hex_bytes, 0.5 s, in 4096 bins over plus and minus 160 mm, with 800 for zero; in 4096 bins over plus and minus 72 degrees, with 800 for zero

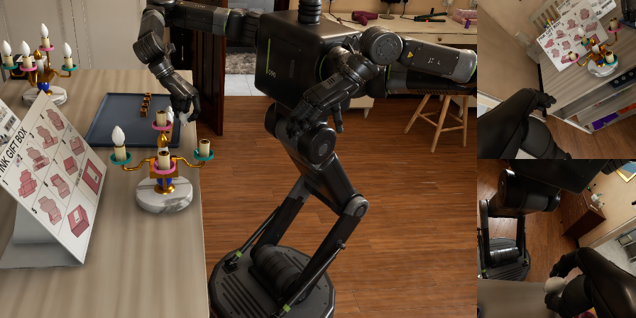R -130 618 1242, -2 100 1, 94 2 -33, 25, tips 15 26 124, 23 66 125, 7 66 125, -10 42 56, -22 41 51. L 196 469 900, 0 100 0, 97 1 23, 96, tips 15 12 123, 21 -106 124, 4 -106 125, -13 -107 122, -28 -104 102. Base. Camera 1652, 3 52 85, 100 -5 0

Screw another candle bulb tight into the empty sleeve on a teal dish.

3FEB8C5998147F66A9E408008008008008008008008008008008008008008008007F47FE805800800800000800800800800800800800800800800800800800800800800800800
